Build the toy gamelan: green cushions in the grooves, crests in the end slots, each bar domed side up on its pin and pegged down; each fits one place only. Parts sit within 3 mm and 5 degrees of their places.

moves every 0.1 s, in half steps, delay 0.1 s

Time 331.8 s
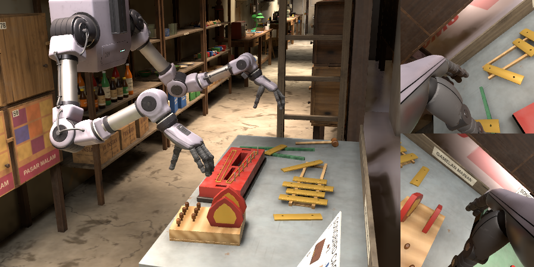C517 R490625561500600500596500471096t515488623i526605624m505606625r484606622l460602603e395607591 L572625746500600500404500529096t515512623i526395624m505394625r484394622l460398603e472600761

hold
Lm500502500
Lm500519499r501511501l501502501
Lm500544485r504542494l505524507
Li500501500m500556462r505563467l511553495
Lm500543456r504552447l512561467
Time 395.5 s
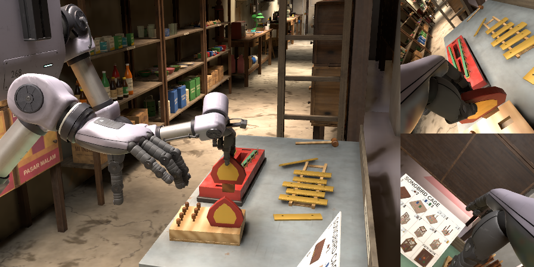C517 R478578417534593490592465486096t515488623i526605624m505606625r484606622l460602603e380596433 L519631595499600500475500403011t515468624i521442625m505443626r488457556l472460551e434603580

B500501500
B500504500
B499511500
B498519500
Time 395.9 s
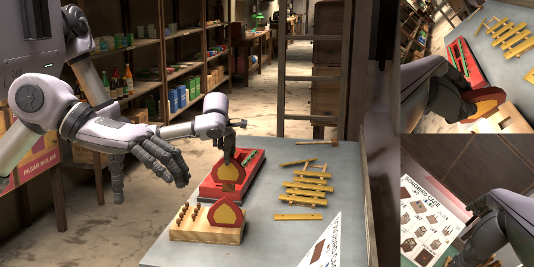C517 R478578418534593490592465486096t515488623i526605624m505606625r484606622l460602603e380596434 L519631596499600500475500403010t515468624i521442625m505443626r488457556l472460551e434603581

B497527500
B496535500
B496542500
B495548500
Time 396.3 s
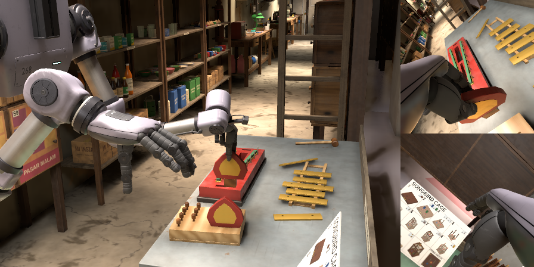C517 R480577430534593490592465486096t515488623i526605624m505606625r484606622l460602603e382596444 L521631608499600500475500403010t515468624i521442625m505443626r488457556l472460551e436603591

B494554501
B493559501
B493563500
B493567500
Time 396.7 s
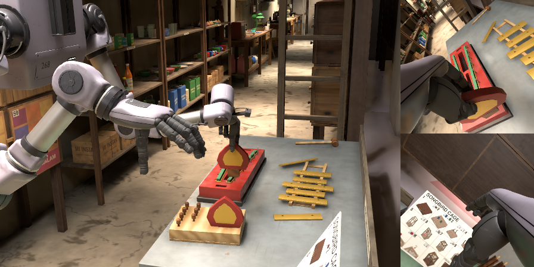C517 R486578457534593490592465486096t515488623i526605624m505606625r484606622l460602603e387596473 L526631634499600500475500403010t515468624i521442625m505443626r488457556l472460551e442603620

B493570500
Lm500512494l500499499 B493572500
B493574500
B492574501
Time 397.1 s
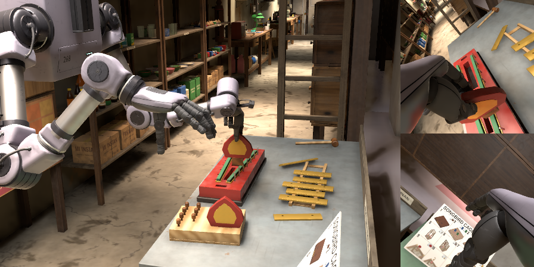C517 R492578486534593490592465486096t515488623i526605624m505606625r484606622l460602603e394596502 L532631664499600500475500403010t515468624i521442625m505443625r488457556l472460551e448603649

B492575501
B492572500
B493569500
B493565500
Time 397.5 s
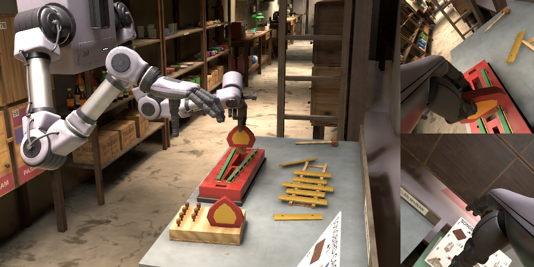C517 R498578516534593490592465486096t515488623i526605624m505606625r484606622l460602603e400596532 L538631694499600500475500403010t515468624i521442625m505443625r488457556l472459551e454603679

B494561501
B494557500
B494552500
B495545500
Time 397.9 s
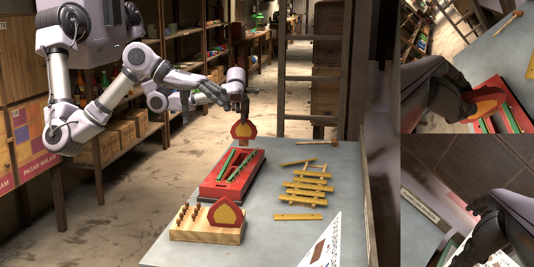C517 R502578538534593490592465486096t515488623i526605624m505606625r484606622l460602603e403596551 L543631716499600500475500403010t515468624i521442625m505443625r488457556l472459551e457603698

B496539500
B497531500
B497524500
B498516500
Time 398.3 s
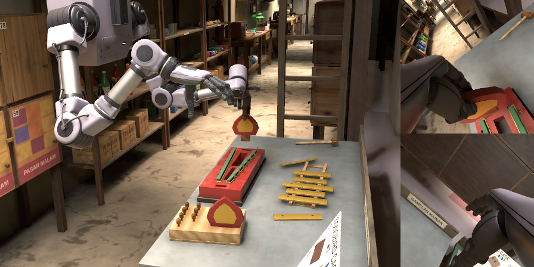C517 R505578554534593490592465486096t515488623i526605624m505606625r484606622l460602603e407596570 L546631732499600500475500403010t515468624i521442625m505443625r488457556l472459551e461603717

B499508500
hold
hold
L500500500
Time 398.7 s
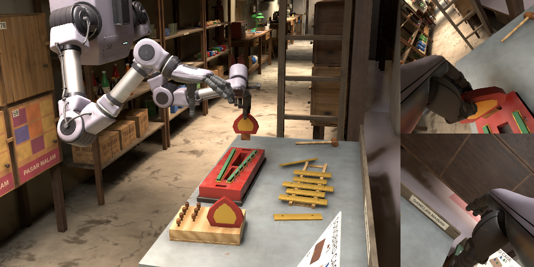C517 R506578556534593490592465486096t515488623i526605624m505606625r484606622l460602603e407596572 L546631734499600500475500403010t515468624i521442625m505443625r488457556l472459551e461603719

hold
hold
L502506512500504500500
L504516524500508500500
L503532526500508500500
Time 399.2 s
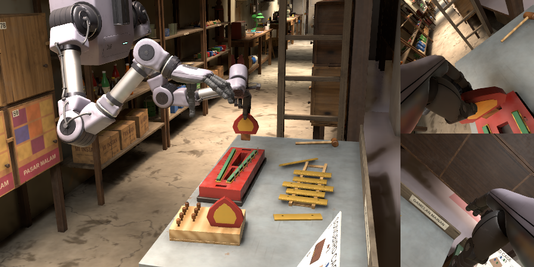C517 R506578556534593490592465486096t515488623i526605624m505606625r484606622l460602603e407596572 L546632735499600500473500404010t515468624i521442625m505443625r488457556l472459551e461603721

L502544520500506500500
L502544510
L503532504
L502516502
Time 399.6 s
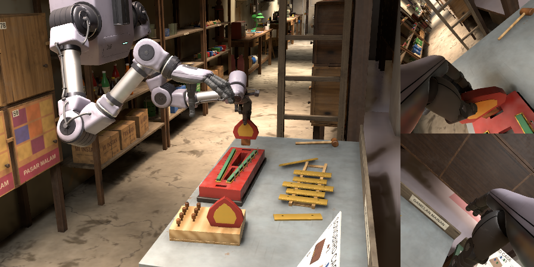C517 R506578556534593490592465486096t515488623i526605624m505606625r484606622l460602603e407596572 L547640739499600500470500405010t515468624i521442625m505443625r488457556l472459551e459604724

L500506500
hold
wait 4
L502498498
hold
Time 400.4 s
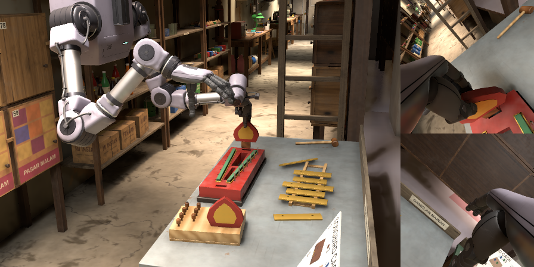C517 R506578556534593490592465486096t515488623i526605624m505606625r484606622l460602603e407596572 L547642739499600500470500405010t515468624i521442625m505443625r488457556l472459551e459604724

hold
hold
L500500502500502500500
L501504504498506500500
L501506506496508499500
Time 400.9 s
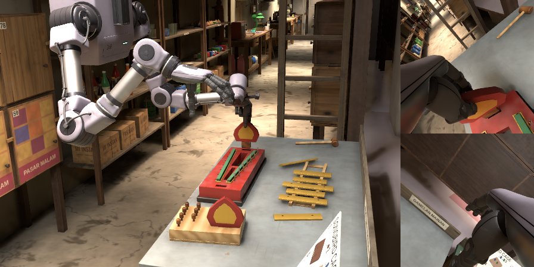C517 R506578556534593490592465486096t515488623i526605624m505606625r484606622l460602603e407596572 L547642739499600500469500405010t515468624i521442625m505443625r488457556l472459551e459604724

L501508504
L500506500
L500508498
L500510500
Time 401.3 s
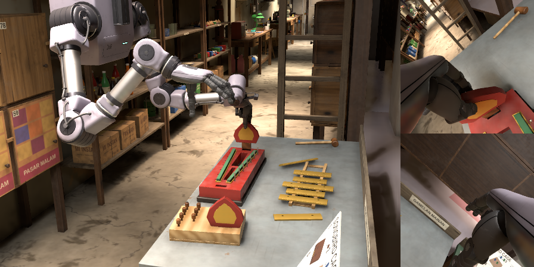C517 R506578556534593490592465486096t515488623i526605624m505606625r484606622l460602603e407596572 L547643739500600498466498406010t515468624i521442625m505443625r488457556l472459551e458604725

L500510502
L500510500
L500510500
L500512500
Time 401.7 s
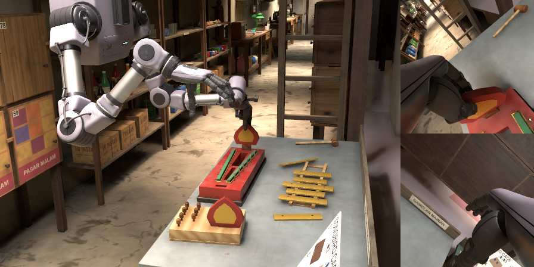C517 R506578556534593490592465486096t515488623i526605624m505606625r484606622l460602603e407596572 L547646739500600498466498406010t515468624i521442625m505443625r488457556l472459551e457605725

L500510500
L500510500
L500510500
L500510500
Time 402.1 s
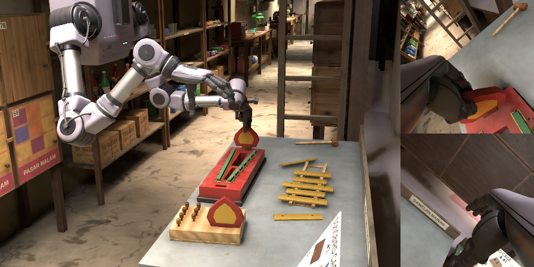C517 R506578556534593490592465486096t515488623i526605624m505606625r484606622l460602603e407596572 L547648739500600498466498406010t515468624i521442625m505443625r488457556l472459551e457605725

L500510500
L500512500
L500512500
L500510500
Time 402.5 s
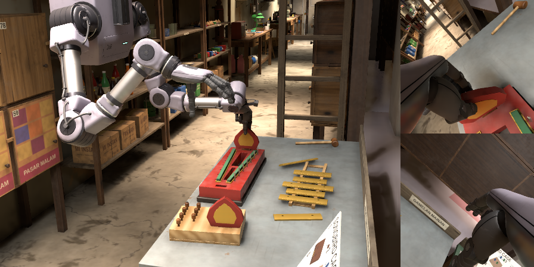C517 R506578556534593490592465486096t515488623i526605624m505606625r484606622l460602603e407596572 L547651739499600498466498406010t515468624i521442625m505443625r488457556l472459551e457605725

hold
hold
hold
L500502500t501490497i500506498m500507497
Lt499500500i500501500m500501500
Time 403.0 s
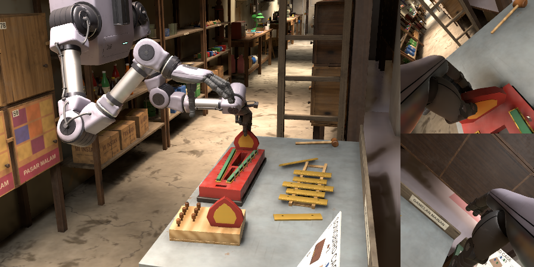C517 R506578556534593490592465486096t515488623i526605624m505606625r484606622l460602603e407596572 L547652739500600498466498406010t515468624i521442625m505443625r488457556l472459551e457605725

Lt500501500i500499500m500499500
Li500499500
L500502500t500500499i500499500m500499500
Li500499500m500499500
Lt500504500i501494500m500494500
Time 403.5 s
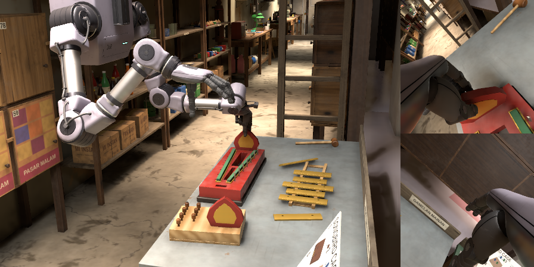C517 R506578556534593490592465486096t515488623i526605624m505606625r484606622l460602603e407596572 L547652739500600498466498406015t515471624i522441626m505441626r488457556l472459551e457605725

Lt500501500i500496499m500495499r500501504l500502503
L500484500t500503500i500495499m500494499r500501505l500501504
L500462500t500505500i501494500m500494500r500502506l501502505
L500442488500498500500t500508500i501491500m500492500r500501505l500501505
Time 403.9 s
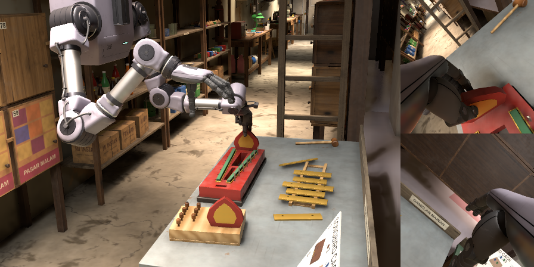C517 R506578556534593490592465486096t515488623i526605624m505606625r484606622l460602603e407596572 L547651739500600498466498406021t515473624i522436625m505436625r488458559l473461553e457605725

L494436469500494500500t500506500r500501505l500501504
L493452450502492500500t500503500m500496500l500501503
L491480443502490502500t500500501
L492498457500492502500t500499500r500500501l500500501
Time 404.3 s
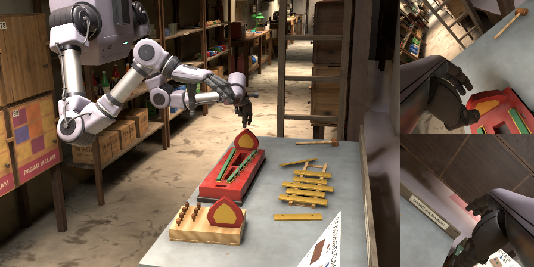C517 R506578556534593490592465486096t515488623i526605624m505606625r484606622l460602603e407596572 L546639732500600499470499405037t515480624i523428625m505428625r489460565l473462558e458604717

L496502478l500500501
hold
hold
L500500500
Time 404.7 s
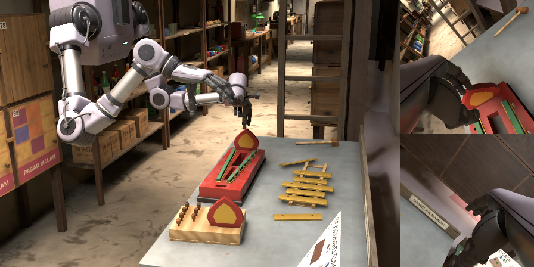C517 R506578556534593490592465486096t515488623i526605624m505606625r484606622l460602603e407596572 L545639728500600499473499404036t515478624i523427625m505428625r489460566l473463560e458604715

B500497500
B501492500
B502484500
B503476500
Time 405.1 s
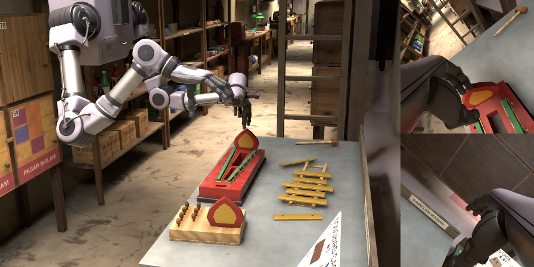C517 R505578553534593490592465486096t515488623i526605624m505606625r484606622l460602603e407596569 L545639725500600499473499404036t515478624i523427625m505428625r489460566l473463560e458604712

B503469500
B504462499
B504455499
B505448500
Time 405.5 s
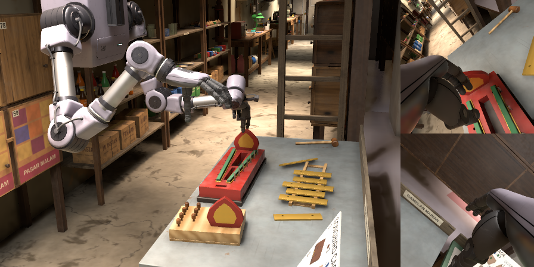C517 R502578538534593490592464486096t515488623i526605624m505606625r484606622l460602603e404596554 L542639710500600499472499404036t515478624i523427625m505428625r489460566l473463560e455604697

B506443500
B507440499
B507436499
B507432500
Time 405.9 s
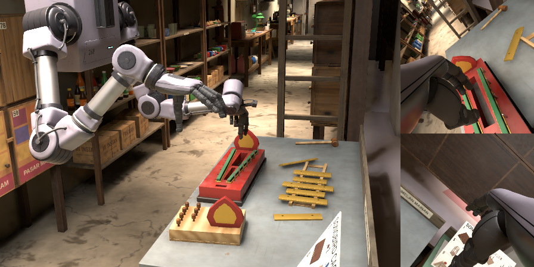C517 R497578513534593490592464486096t515488623i526605624m505606625r484606622l460602603e398596529 L537639685500600499472499404036t515478624i523427625m505428625r489460566l473463560e450604672

B507429500
B507428499
B508426499
B508427499
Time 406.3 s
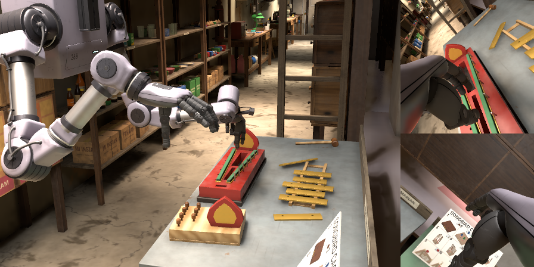C517 R491578486534593490592464486096t515488623i526605624m505606625r484606622l460602603e394596506 L532639658500600499472499404036t515478624i523427625m505428625r489460566l473463560e445604649

B508426500
B508427500
B507431499
B507434499
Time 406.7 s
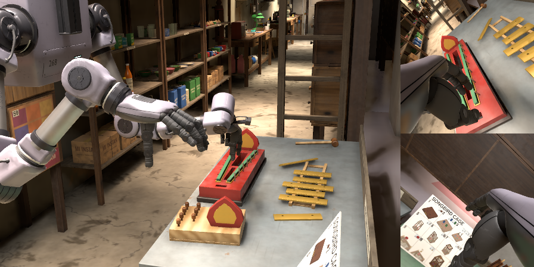C517 R484578452534593490592464485096t515488623i526605624m505606625r484606622l460602603e386596468 L525639624500600499472499404036t515478624i523427625m505428625r489460566l473463560e438604611

B506438499
B506442500
B506447500
B505452500
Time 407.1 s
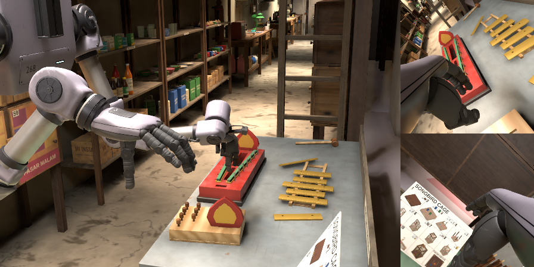C517 R479578428534593490592465485096t515488623i526605624m505606625r484606622l460602603e381596444 L520640599499600499472499404036t515478624i523427625m505428625r489460566l473463560e433604587

B504458499
B503466499
B503473500
B502481500
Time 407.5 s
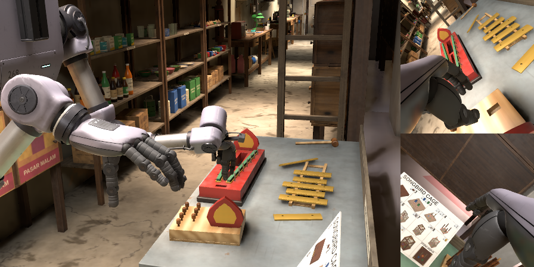C517 R476578412534593490592464485096t515488623i526605624m505606625r484606622l460602603e378596429 L517640584500600499472499404036t515478624i523427625m505428625r489460566l473463560e430604572

B502488500
hold
hold
hold
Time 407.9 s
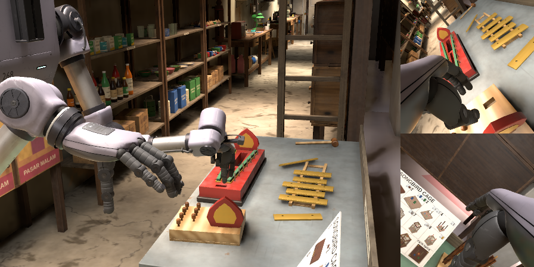C517 R476578409534593490592464485096t515488623i526605624m505606625r484606622l460602603e377596426 L517639581500600499472499404036t515478624i523427625m505428625r489460566l473463560e430604569

hold
hold
hold
L500500498
L497504484500496500500
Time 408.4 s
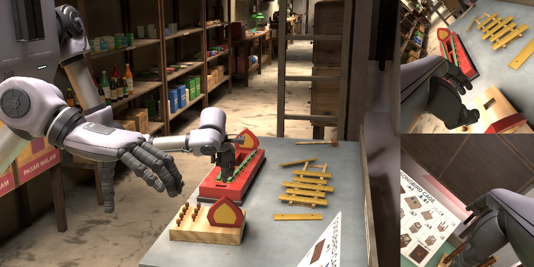C517 R475578410534593490592465485096t515488623i526605624m505606625r484606622l460602603e377596426 L517639582500600499472499404036t515478624i523427625m505428625r489460566l473463560e430604569

L494510467500492500500
L490516455502490500500
L489522453502490500500
L491526463
